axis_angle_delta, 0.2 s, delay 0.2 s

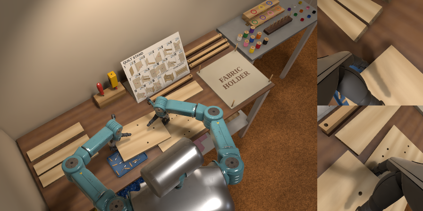R 536 -74 887, -9 56 -82, 13 -81 -57, 96, tips 15 -13 123, 21 107 124, 4 108 125. L 502 144 884, 9 -56 -83, 13 -82 56, 96, tips 16 12 123, 21 -108 123, 4 -109 125. Base. Camera -200 148 2397, 48 -16 -86, -34 -94 -2

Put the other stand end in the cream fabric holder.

right position: -0.2 1.2 0.0; rotation: 0.94 0.10 0.32 0.4; gripper: 9.4; thumb: 0.0 0.1 0.0; index: 0.0 -0.2 0.1; middle: 0.0 -0.4 0.0
left position: 0.2 -1.2 0.0; rotation: -0.96 -0.26 -0.12 0.4; gripper: 9.4; thumb: 0.0 0.0 0.0; index: 0.0 0.4 0.2; middle: 0.0 0.4 0.1
base: 0.0 0.0 0.0
